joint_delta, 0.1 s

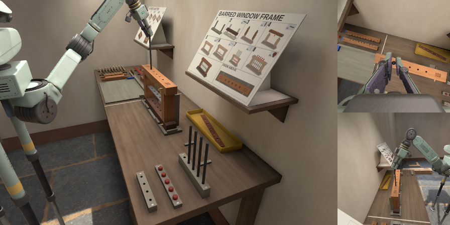R joints -55 118 53 49 -80 -106 -13, 802 290 476, 48 14 -87, 26 -97 -1, 9. Torso joints 609. Base. Camera 444 -871 622, 33 81 -48, 93 -38 0

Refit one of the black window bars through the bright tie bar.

R463452491593496510458491
